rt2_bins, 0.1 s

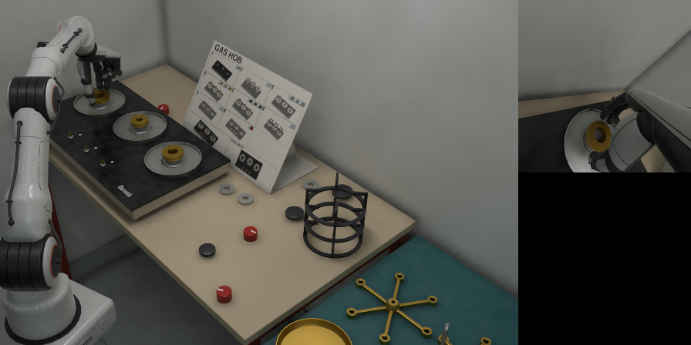R 747 400 105, -2 -1 -100, 94 34 -2, 75, tips 21 18 177, 33 114 178, 9 114 178, -14 57 93, -30 56 84. Base. Camera -591 -940 1187, 69 39 -61, 49 -87 0

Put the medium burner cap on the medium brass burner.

0 128 128 133 128 128 128 115 128 128 128 128 128 128 128 128 128 128 128 128 128 128 128 128 128 128
